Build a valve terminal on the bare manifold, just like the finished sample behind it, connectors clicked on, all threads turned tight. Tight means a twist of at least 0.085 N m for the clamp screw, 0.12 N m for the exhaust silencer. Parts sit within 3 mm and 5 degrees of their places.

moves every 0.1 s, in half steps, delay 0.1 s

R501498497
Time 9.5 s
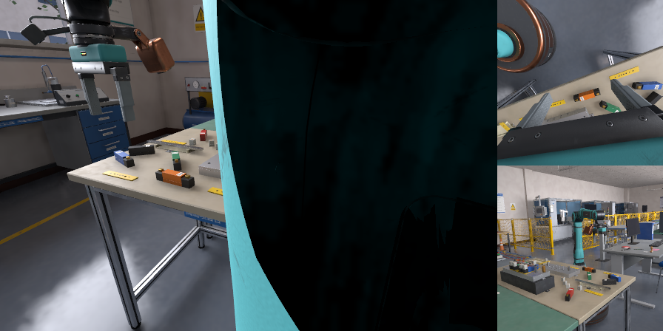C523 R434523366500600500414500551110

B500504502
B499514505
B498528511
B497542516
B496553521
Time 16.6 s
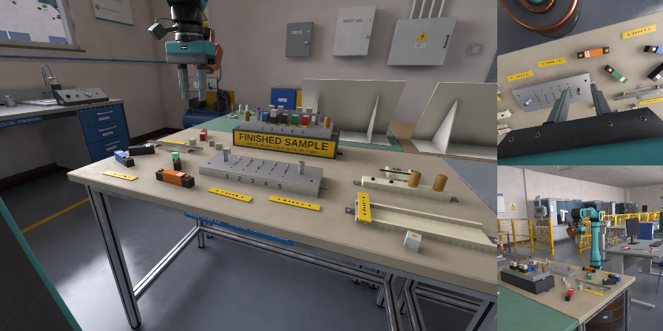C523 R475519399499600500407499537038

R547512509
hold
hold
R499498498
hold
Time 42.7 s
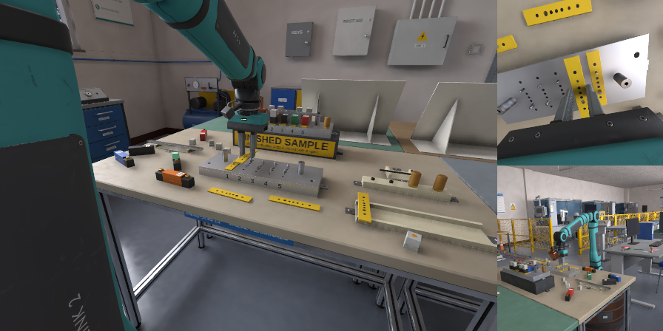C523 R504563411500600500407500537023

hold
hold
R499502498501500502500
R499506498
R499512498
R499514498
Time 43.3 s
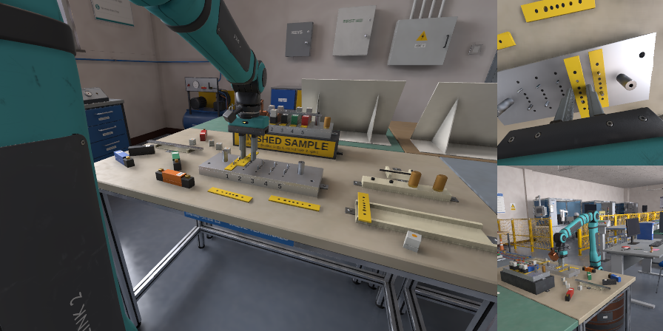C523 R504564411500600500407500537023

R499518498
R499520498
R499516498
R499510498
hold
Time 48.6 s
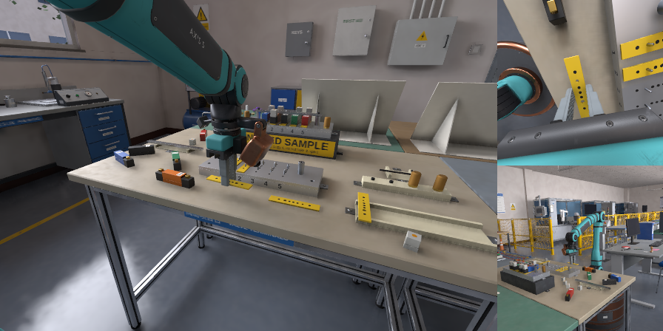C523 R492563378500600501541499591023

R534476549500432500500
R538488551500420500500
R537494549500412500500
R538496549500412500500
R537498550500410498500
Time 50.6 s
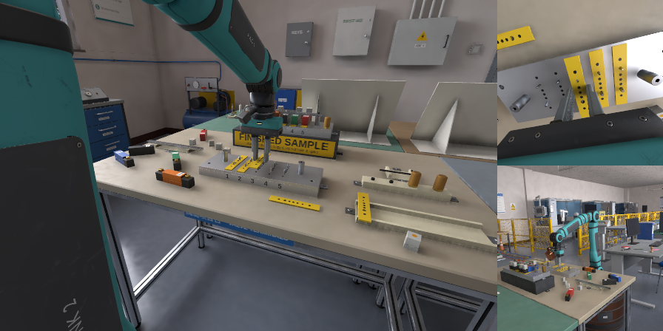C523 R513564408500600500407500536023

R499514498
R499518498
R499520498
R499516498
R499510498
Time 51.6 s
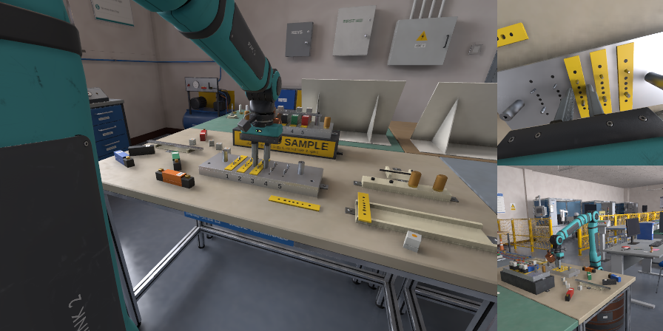C523 R513569408500600500407500536033

hold
R499498498
R499484498
R499458498
R502436493502496499500
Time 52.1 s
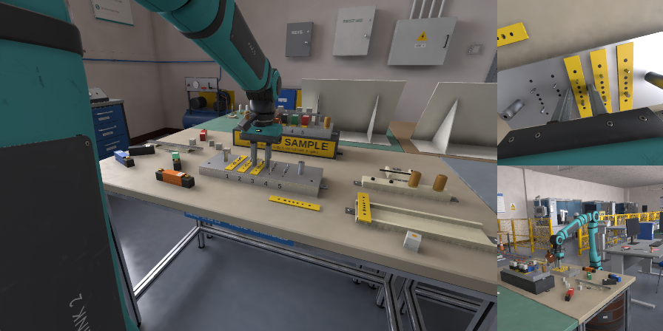C523 R513566408500600500407500536030

R506430483500490500500
R516444464500470500500
R528462443500444500500
R537482423500420500500
R540492416500410500500
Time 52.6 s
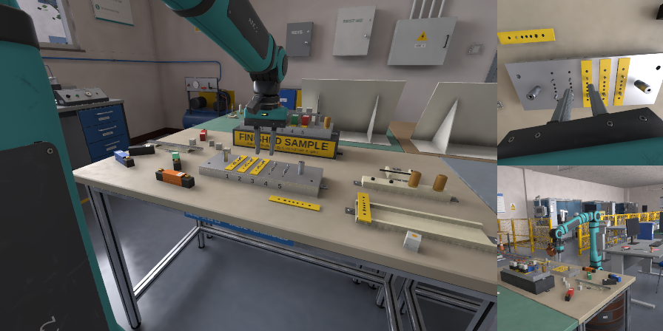C523 R518556399500600500400500508030

R540498417500406500509
R540502419500406500500
R540506421500404500500
R539510421498406499500
R538518420498406499500
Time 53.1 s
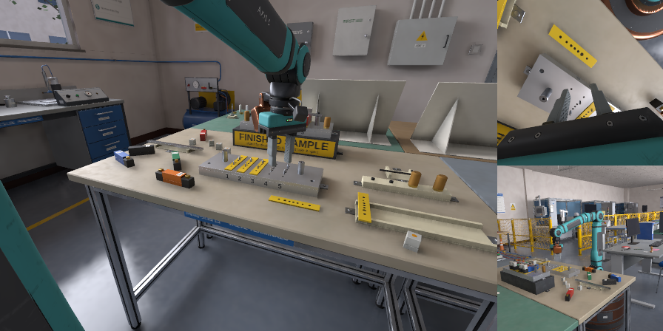C523 R527557381499600501421500439039

R537528423498408499500
R529540435500422500500
R520546456500446500500
R510540476499472498500
R504524489
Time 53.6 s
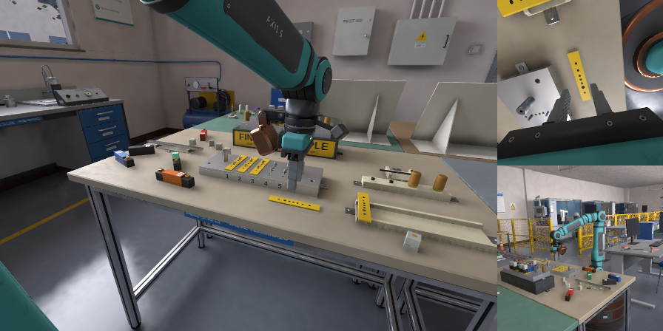C523 R533565369499600500463500407039

hold
hold
hold
R500512500
R500526500
R500538500
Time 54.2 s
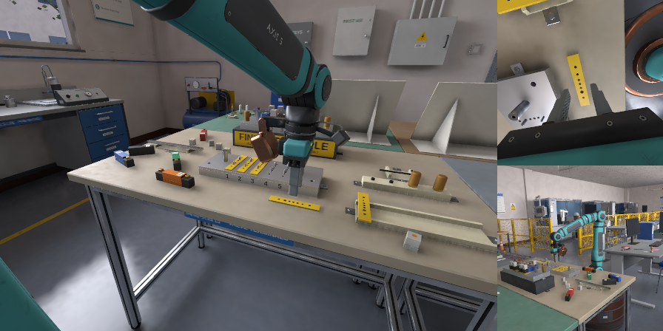C523 R533568368500600500463500407039

R497536499
R497530499
R499522498
R499516498
hold
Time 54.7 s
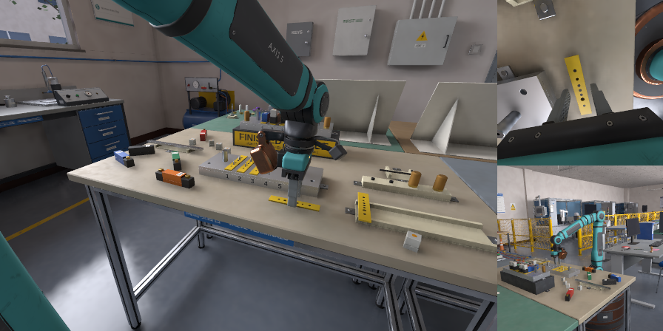C523 R533575368500600500463500407039

R499502498
R499498498502500499461
hold
hold
hold
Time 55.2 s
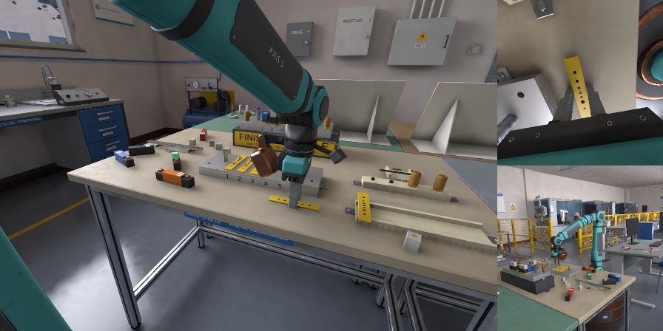C523 R533576368500600500463500407023

R500494500
R500474500
R499450498
R497424499
R496414501500504500500
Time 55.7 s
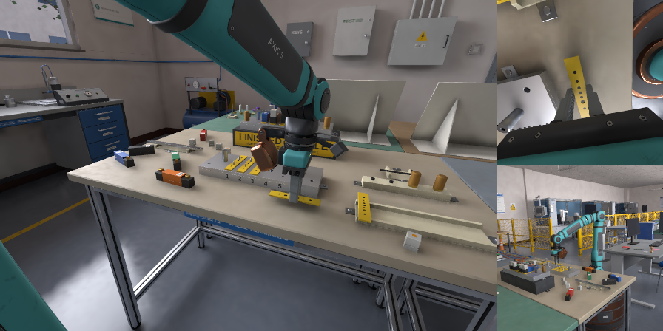C523 R533569368500600500463501407023

R493426520498520501500
R488448539498540501500
R485474555498562501500
R482488561500576500500
R480494561503584501500
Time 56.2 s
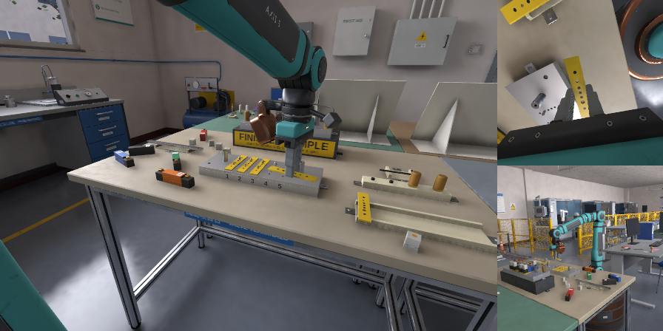C523 R531558377500600499435499424023

R480498562503588500500
R481496561503588500500
R480498561500588500500
R481500562500588500500
R480502561500588500500
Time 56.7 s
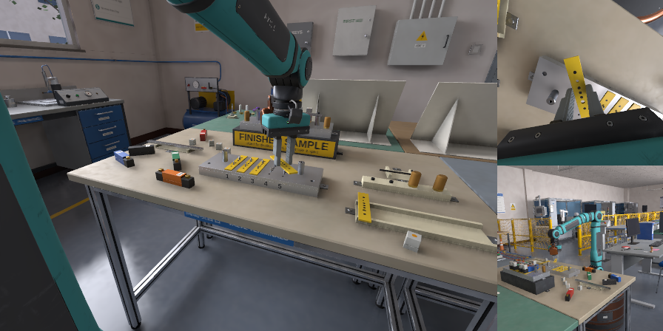C523 R527558391500600499402500482023

R481508562502586500500
R480512559502580500500
R484522548502558500500
R489526533500534500500
R495520516500514500500
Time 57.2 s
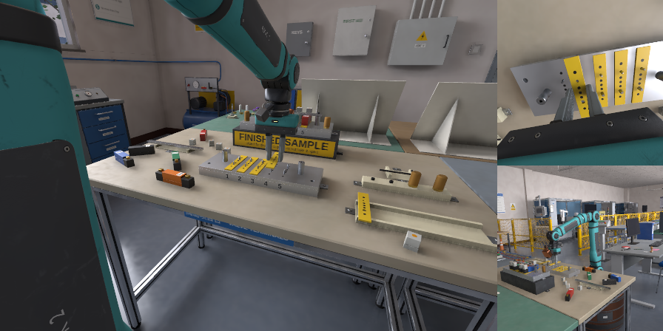C523 R523562403500600500406500534023

hold
hold
hold
hold
R499502498
R499506498
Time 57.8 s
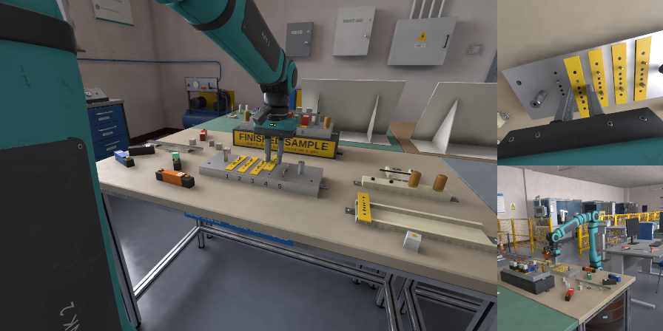C523 R523564404500600500407500536023

R499510498501500497500
R499514498
R499518498
R499520498
R499516498
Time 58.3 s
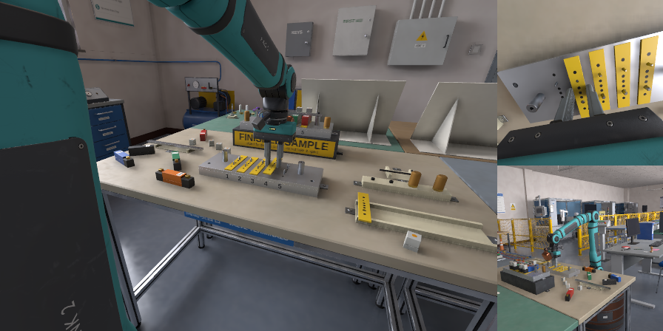C523 R523567404501600500407501536023

R499508498
R499502498
hold
hold
R499500498500500500510
R499500498500500500507
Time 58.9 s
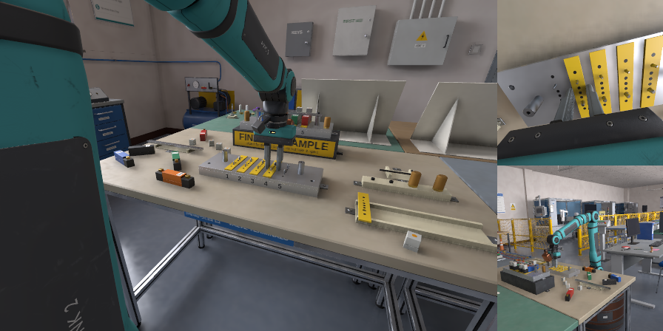C523 R523569404501600500407501536031

hold
hold
R499486498
R499464498
R503440497502506499500
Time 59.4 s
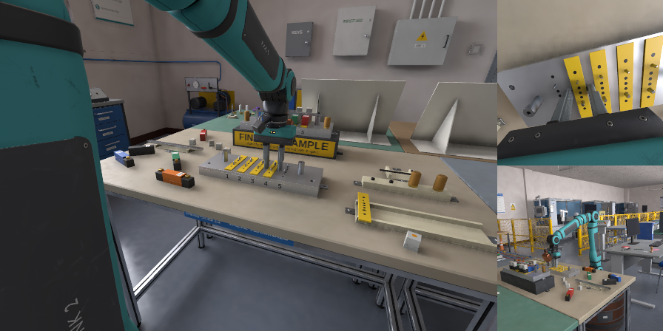C523 R523567404500600500407500536030

R508430493500514500500
R520440481500532500500
R536460467500554500500
R547480455500574500500
R551492453500584500500
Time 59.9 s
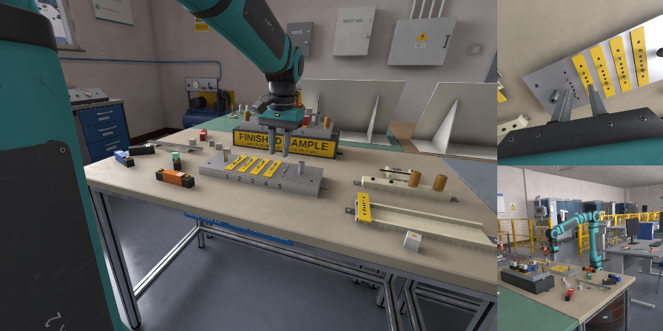C523 R528556399500600500422500562030

R548496454500588500509
R547498457500588500500
R546498457498588499500
R546498457498588499500
R545498459498588499500
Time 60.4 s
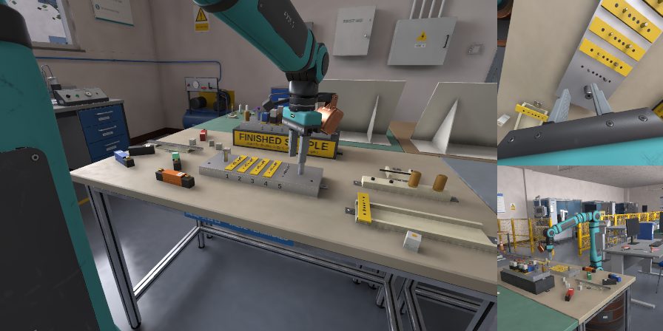C523 R539556390500600500479500598039

R544496458500588498500
R545498457500588498500
R545498457500588498500
R547498458498588500500
R547498458498586501500
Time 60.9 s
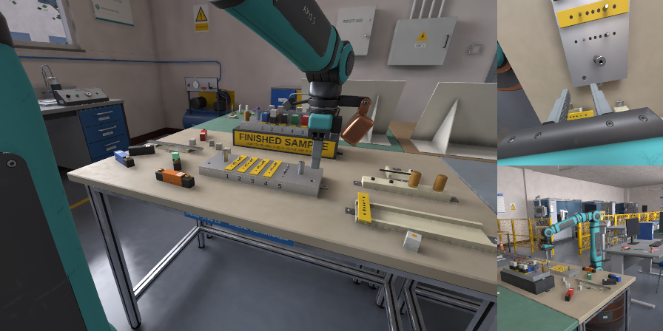C523 R549556380500600500546500589039

R546500458498586501500
R545502456499588498500
R544504457499588499500
R544504459498588499500
R544508459500588500500
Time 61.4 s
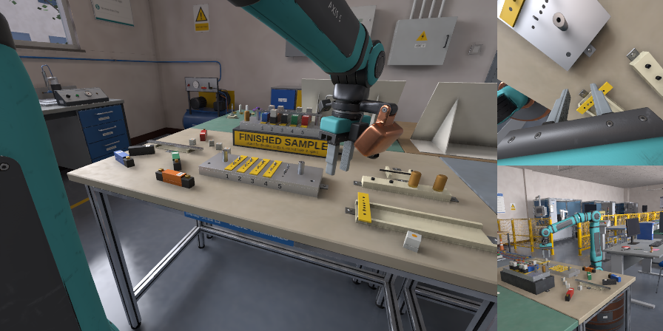C523 R560557371499600500592501540039

R544510460500588500500
R543518458500588500500
R544526458498586500500
R538536464498574498500
R527542474498552498500
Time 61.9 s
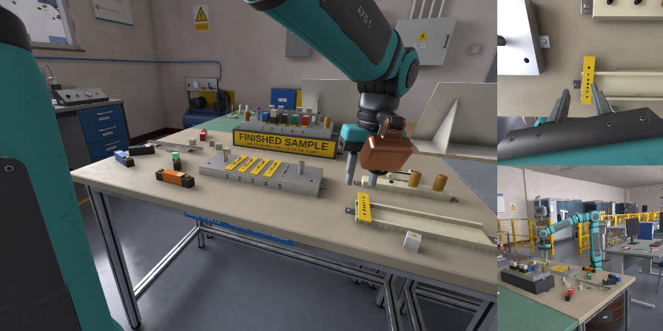C523 R570562362499600500597501475039

R513536486499530498500
hold
R499506498
R499498498500500500500
hold
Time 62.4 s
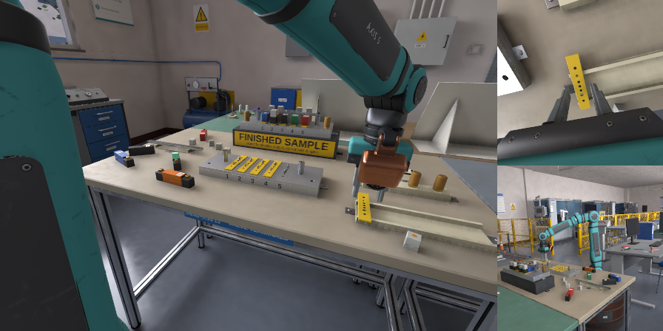C523 R572567361500600500592500462039

hold
R494500492495500489500
R491504484494500481500
R489512485494500481500
R494518492
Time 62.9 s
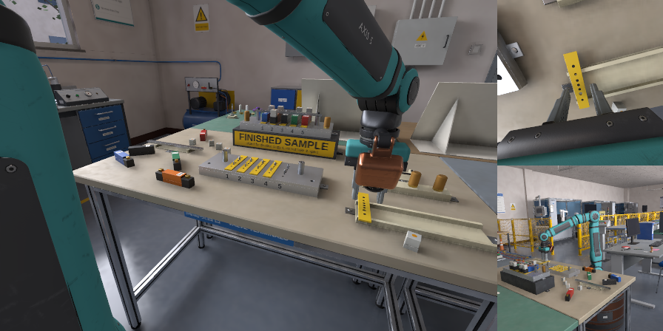C523 R571568359507600497592492462039

R497522499
R500522500
R497516499
R497510499
R497502499
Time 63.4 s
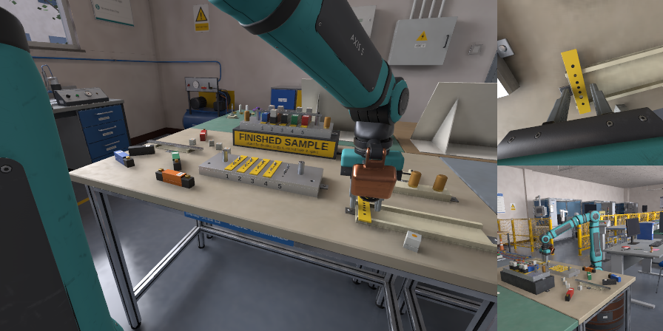C523 R571573359509600497592491462039

R497498499500500500461
hold
hold
hold
R499494498
R499474498
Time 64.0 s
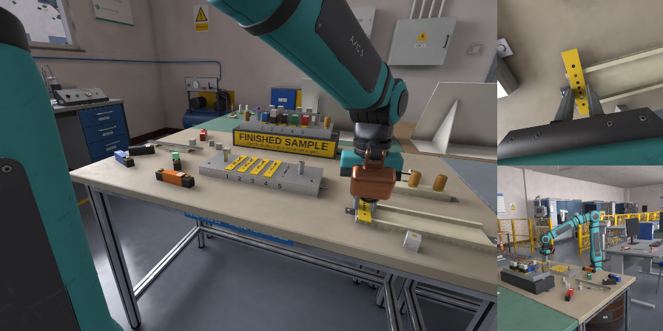C523 R571573359509600496592491462022

R497450499500496500500
R493424505498482501500
R486416512496464502500
R478428526495442504500
R469450535495426504500
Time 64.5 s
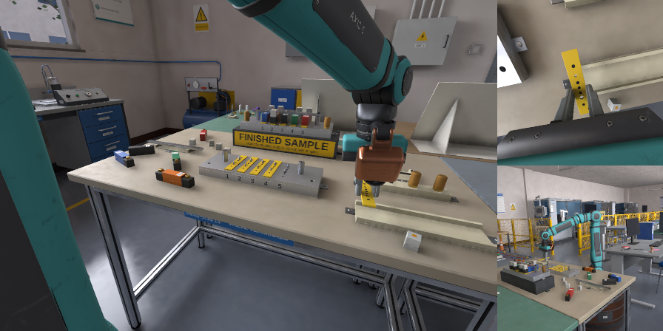C523 R570560360509600496596491475022

R463470538495416505500
R463478539496414504500
R462484540496414506500
R461490541495414505500
R461492541496412505500
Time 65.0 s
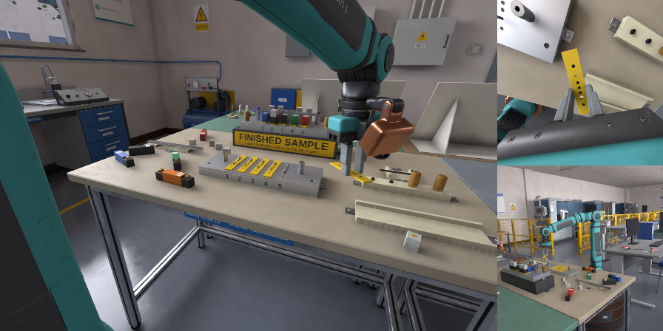C523 R562554369507600497592495539022

R461494543497412505500
R462494542497412505500
R461496543497414506500
R462496542498414504500
R460498542499414506500
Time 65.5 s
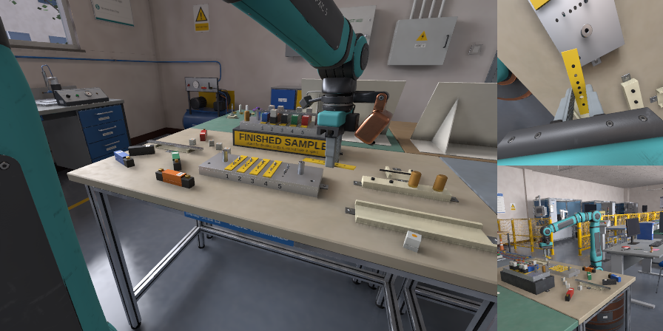C523 R554553379505600498547500588022

R462498541500412504500
R460498541499412504500
R462498540499412504500
R460500540498414504500
R463502542500414504500
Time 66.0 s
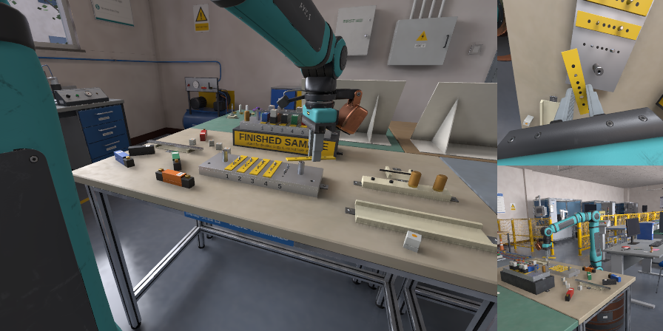C523 R545553388503600498481502598022

R462504542501414504500
R461506542501412503500
R461512542501412503500
R462522542500416503500
R464534540501424504500
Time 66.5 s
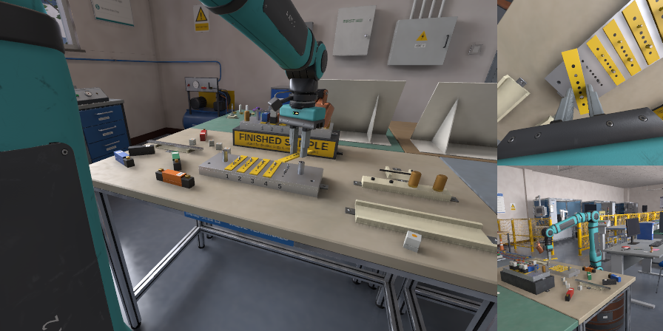C523 R537555398501600499423502564022

R473540527502446503500
R486542515501468502500
R495526502
hold
hold
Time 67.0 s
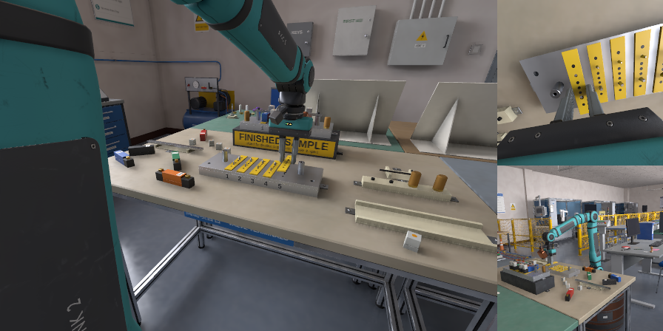C523 R533563403500600499407500536022

hold
R499502498502500499500
R499506498
R499510498
R499514498
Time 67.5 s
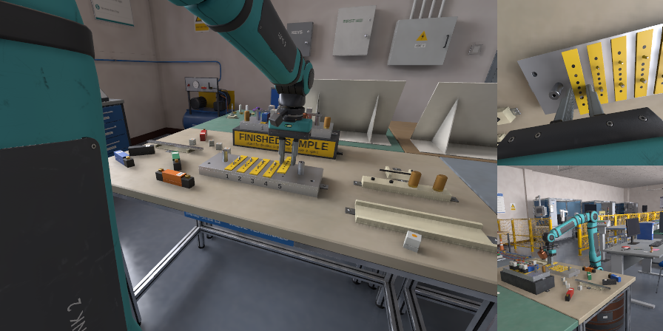C523 R533564403500600500407500536022

R499518498
R499520498
R499516498
hold
R499502498
